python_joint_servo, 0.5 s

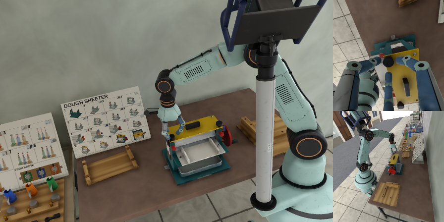R joints -58 20 92 -9 63 106, 268 424 244, 1 1 -100, 72 -69 0, 40, tips 0 -28 147, 25 14 147, -24 14 146. Torso joints 251. Base. Camera -596 655 978, 80 -21 -57, -31 -95 -10
arm.servo_j([-1.016, 0.343, 1.614, -0.156, 1.094, 1.848])
arm.gripper.move(0.040)
arm.move_thumb(0.000, -0.028, 0.147)
arm.move_index(0.025, 0.014, 0.147)
arm.move_middle(-0.024, 0.014, 0.146)
torso.move(0.251)
base.move(0.000, 0.000, 0.000)

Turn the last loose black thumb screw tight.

arm.servo_j([-1.121, 0.234, 1.537, -0.154, 1.294, 1.924])
arm.move_index(0.025, 0.014, 0.146)
arm.move_middle(-0.023, 0.015, 0.146)
